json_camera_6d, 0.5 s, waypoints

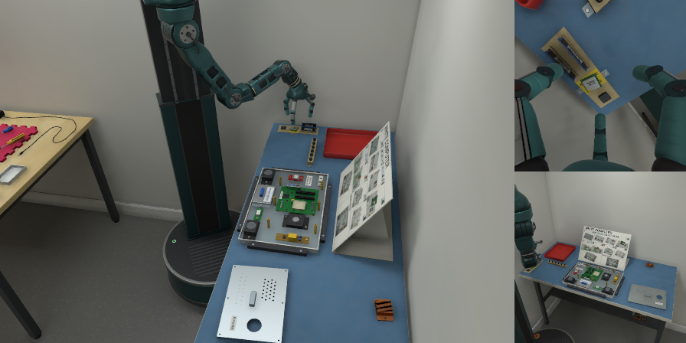R 179 -253 1854, 3 83 56, -98 13 -14, 100, tips 0 -63 152, 49 28 153, -48 28 152. Base. Camera 1043, -5 -79 -62
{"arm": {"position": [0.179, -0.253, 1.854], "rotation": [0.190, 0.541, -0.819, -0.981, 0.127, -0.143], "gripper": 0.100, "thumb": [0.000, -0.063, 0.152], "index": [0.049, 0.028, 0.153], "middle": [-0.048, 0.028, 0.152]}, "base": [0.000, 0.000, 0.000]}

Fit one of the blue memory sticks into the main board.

{"arm": {"position": [0.228, -0.242, 1.866], "rotation": [0.288, 0.574, -0.767, -0.957, 0.204, -0.206], "gripper": 0.062, "thumb": [0.000, -0.046, 0.152], "index": [0.030, 0.017, 0.153], "middle": [-0.029, 0.016, 0.152]}, "base": [0.000, 0.000, 0.000]}
